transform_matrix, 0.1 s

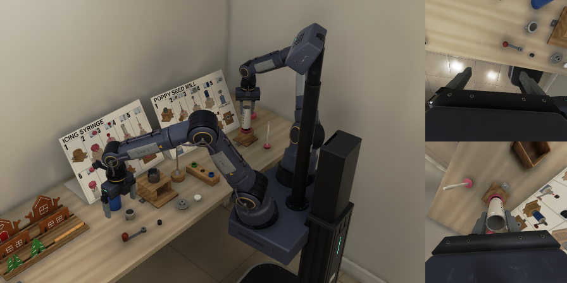R 456 -366 962, 0 0 -100, 78 62 0, 39. L 400 501 1042, 0 0 -100, 0 -100 0, 110. Base. Camera -675 1398 2322, 49 -64 -59, -80 -60 1
right matrix: -0.624 0.781 0.001 0.456 0.781 0.624 0.000 -0.366 0.000 0.001 -1.000 0.962; gripper: 0.039
left matrix: 1.000 0.000 -0.002 0.400 0.000 -1.000 0.000 0.501 -0.002 0.000 -1.000 1.042; gripper: 0.110
base: 0.000 0.000 0.000

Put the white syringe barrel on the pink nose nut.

right matrix: -0.624 0.782 0.000 0.456 0.782 0.624 0.001 -0.366 0.001 0.001 -1.000 0.957; gripper: 0.029
base: 0.000 0.000 0.001
